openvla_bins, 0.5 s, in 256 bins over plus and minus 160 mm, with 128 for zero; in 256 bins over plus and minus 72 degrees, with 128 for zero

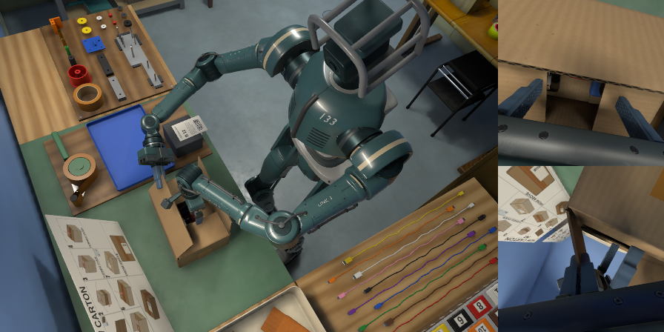R -284 61 1212, 22 95 -21, 63 2 78, 3. L -187 131 1236, -10 48 87, -43 -81 40, 110. Base. Camera 1268, 11 -48 -87

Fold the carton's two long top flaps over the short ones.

139 133 148 107 90 145 0 128 128 128 128 128 128 255 128 128 128
